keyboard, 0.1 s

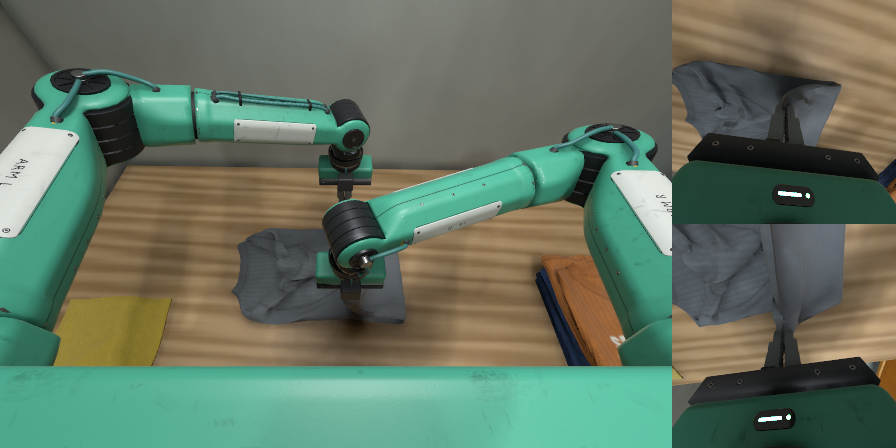R 23 541 222, 0 100 1, 100 0 0, 4. L 19 543 458, 0 100 0, 100 0 0, 4. Base. Head 0 54. Camera 1509, 0 82 58, 100 0 0

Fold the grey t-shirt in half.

R> x4 L> x4 B 0 25 0.1
